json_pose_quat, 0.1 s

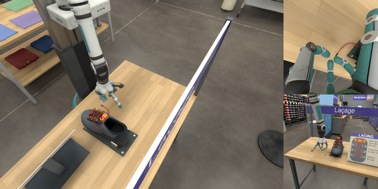R 492 -180 61, -1 -2 -100, -33 -95 2, 16, tips 0 -16 133, 112 -36 129, 10 12 133, -10 13 133, -111 -36 131. Base. Camera 1028 -482 849, -39 46 -80, 76 65 0
{"arm": {"position": [0.492, -0.180, 0.061], "rotation": [0.011, 0.986, -0.165, -0.001], "gripper": 0.016, "thumb": [0.000, -0.016, 0.133], "index": [0.112, -0.036, 0.129], "middle": [0.010, 0.012, 0.133], "ring": [-0.010, 0.013, 0.133], "little": [-0.111, -0.036, 0.131]}, "base": [0.000, 0.000, 0.000]}

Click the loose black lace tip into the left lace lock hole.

{"arm": {"position": [0.486, -0.197, 0.047], "rotation": [0.021, 0.999, -0.039, -0.001], "thumb": [0.000, -0.016, 0.132], "index": [0.112, -0.036, 0.130], "ring": [-0.009, 0.013, 0.133], "little": [-0.114, -0.037, 0.128]}}
